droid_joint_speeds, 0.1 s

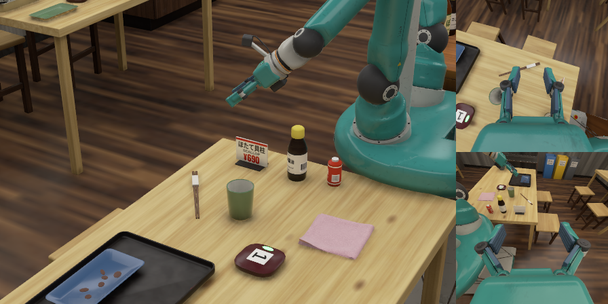R joints 4 12 107 55 75 58, 435 -74 366, 1 95 -31, 99 2 11, 96. L joints 60 -22 137 67 26 75, 320 476 262, 72 22 -65, 28 -96 -1, 45. Torso joints 449. Camera -594 1934 1020, 48 -74 -47, -85 -53 -2

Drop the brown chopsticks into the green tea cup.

[0.00, 0.00, 0.00, 0.00, 0.00, 0.00, 0.00, -1.03, 0.45, -0.10, -0.20, -1.59, 1.38, 0.53, 0.000]
